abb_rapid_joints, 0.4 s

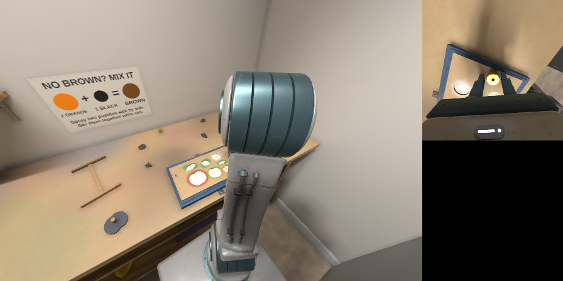R joints 27 1 -13 125 0 53 -157, 328 -227 40, 0 -1 -100, -90 -44 0, 36. Torso joints 312. Base. Head -31 40. Camera -4 106 533, 65 -40 -65, -52 -85 0
MoveAbsJ [27.3,1.4,-13.2,125.3,0.2,53.1,-156.7], vmax, fine, tool0;
g_MoveTo 35.9;
Set_torso [312.1];
Set_base [0.0,0.0,0.0];
Set_head [-31.4,40.5];

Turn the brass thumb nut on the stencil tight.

MoveAbsJ [27.4,1.4,-13.3,125.2,0.8,53.1,-157.4], vmax, fine, tool0;
g_MoveTo 0.0;
